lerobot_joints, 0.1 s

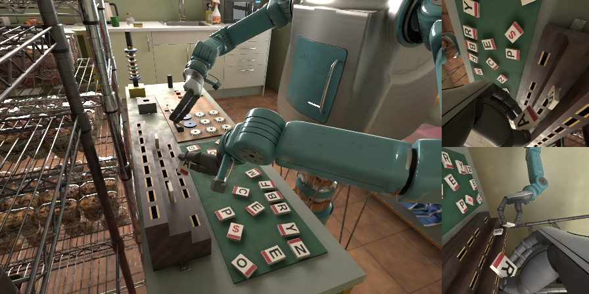R joints 52 46 -67 117 39 -32 -18, 496 -69 201, 64 15 -75, 9 96 27, 28, tips 15 23 125, 21 66 125, 4 66 125. L joints 51 50 -62 103 -88 47 11, 501 113 174, 67 -70 -25, 59 29 76, 28, tips 15 -23 124, 21 -66 126, 4 -66 126. Torso joints 352. Base. Camera 597 563 501, -30 -79 -53, -94 33 3
{"right_j1.pos": 52.2, "right_j2.pos": 46.3, "right_j3.pos": -66.8, "right_j4.pos": 117.0, "right_j5.pos": 38.5, "right_j6.pos": -32.3, "right_j7.pos": -17.6, "right_grip.pos": 30, "right_thumb_x.pos": 14.8, "right_thumb_y.pos": 22.9, "right_thumb_z.pos": 125.0, "right_index_x.pos": 20.6, "right_index_y.pos": 66.2, "right_index_z.pos": 125.5, "right_middle_x.pos": 3.9, "right_middle_y.pos": 66.2, "right_middle_z.pos": 125.5, "left_j1.pos": 50.9, "left_j2.pos": 49.9, "left_j3.pos": -61.9, "left_j4.pos": 103.1, "left_j5.pos": -87.7, "left_j6.pos": 47.3, "left_j7.pos": 11.3, "left_grip.pos": 29, "left_thumb_x.pos": 14.9, "left_thumb_y.pos": -22.8, "left_thumb_z.pos": 124.4, "left_index_x.pos": 20.7, "left_index_y.pos": -66.0, "left_index_z.pos": 125.6, "left_middle_x.pos": 4.2, "left_middle_y.pos": -66.3, "left_middle_z.pos": 125.6, "t1.pos": 352.4, "forward.pos": 0.0, "left.pos": 0.0, "turn_left.pos": 0.0}

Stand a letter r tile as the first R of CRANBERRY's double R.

{"right_j1.pos": 49.2, "right_j2.pos": 46.0, "right_j3.pos": -65.7, "right_j4.pos": 115.1, "right_j5.pos": 31.2, "right_j6.pos": -26.6, "right_j7.pos": -20.3, "right_grip.pos": 14, "right_thumb_x.pos": 15.0, "right_thumb_y.pos": 28.1, "right_thumb_z.pos": 124.3, "right_index_x.pos": 21.3, "right_index_y.pos": 62.8, "right_index_z.pos": 125.0, "right_middle_x.pos": 4.0, "right_middle_y.pos": 65.3, "right_middle_z.pos": 124.5, "left_j1.pos": 45.9, "left_j2.pos": 50.3, "left_j3.pos": -57.9, "left_j4.pos": 101.9, "left_j5.pos": -81.1, "left_j6.pos": 40.5, "left_j7.pos": 6.5, "left_grip.pos": 14, "left_thumb_x.pos": 15.0, "left_thumb_y.pos": -27.5, "left_thumb_z.pos": 124.0, "left_index_x.pos": 20.5, "left_index_y.pos": -62.0, "left_index_z.pos": 124.7, "left_middle_x.pos": 4.2, "left_middle_y.pos": -64.9, "left_middle_z.pos": 125.2, "t1.pos": 352.4, "forward.pos": -0.1, "left.pos": -0.1, "turn_left.pos": 0.0}
